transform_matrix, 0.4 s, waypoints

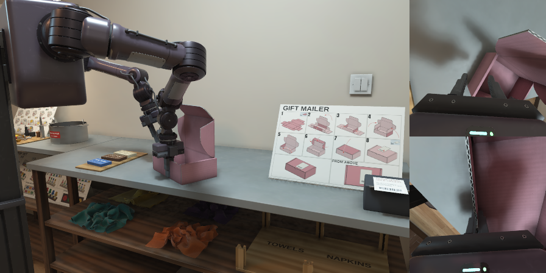R 428 -42 20, 0 0 -100, 100 -7 0, 3. L 504 136 122, 25 -24 -94, 35 -88 32, 48. Base. Camera -149 -1012 378, 60 78 -19, 79 -61 -2
right matrix: 0.073 0.997 -0.003 0.428 0.997 -0.073 0.003 -0.042 0.003 -0.004 -1.000 0.020; gripper: 0.003
left matrix: 0.900 0.354 0.254 0.504 0.413 -0.878 -0.240 0.136 0.138 0.321 -0.937 0.122; gripper: 0.048
base: 0.000 0.000 0.000

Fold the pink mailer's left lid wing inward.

right matrix: 0.075 0.997 -0.001 0.427 0.997 -0.075 0.001 -0.042 0.001 -0.001 -1.000 0.014; gripper: 0.000
left matrix: 0.562 0.823 0.080 0.540 0.719 -0.439 -0.540 0.173 -0.409 0.361 -0.838 0.125; gripper: 0.061
